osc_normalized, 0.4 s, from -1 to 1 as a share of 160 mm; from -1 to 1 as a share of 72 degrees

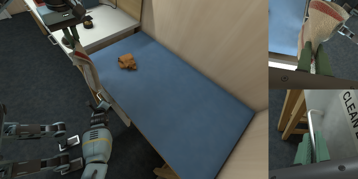R 460 91 719, 17 82 -55, 75 26 61, 10. L 442 126 1133, -1 0 -100, -95 -33 1, 9. Base. Camera 487 -290 1426, 24 47 -85, 93 -37 6

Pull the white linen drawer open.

[-0.299, -0.095, -0.001, 0.000, 0.000, 0.000, 0.99, 0.000, 0.000, 0.000, 0.000, 0.000, 0.000, 0.91, 0.002, 0.001, 0.000]
